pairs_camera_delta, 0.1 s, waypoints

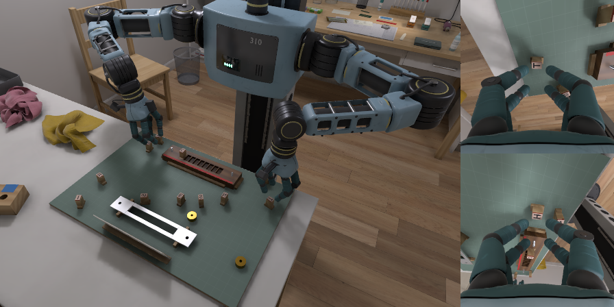R -242 -52 933, 22 77 60, 23 -64 73, 24, tips 19 -20 131, 19 20 131, -19 20 131, -19 -20 131. L 119 94 798, -3 75 66, -77 -44 46, 24, tips 19 20 131, 19 -20 131, -19 -20 131, -19 20 131. Base. Camera 659, 4 -75 -66

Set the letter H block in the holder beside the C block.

R: position x=-2 y=+0 z=+0 rotation rx=+0.1 ry=-0.2 rz=+0.8 grip=+1 thumb thumb_x=+0 thumb_y=+0 thumb_z=+0 index index_x=+0 index_y=+0 index_z=+0 middle middle_x=+0 middle_y=+0 middle_z=+0 ring ring_x=+0 ring_y=+0 ring_z=+0 | L: position x=+0 y=+0 z=+0 grip=-1 thumb thumb_x=+0 thumb_y=+0 thumb_z=+0 index index_x=+0 index_y=+0 index_z=+0 middle middle_x=+0 middle_y=+0 middle_z=+0 ring ring_x=+0 ring_y=+0 ring_z=+0 | base forward=+0 left=+0 turn_left=+0.0
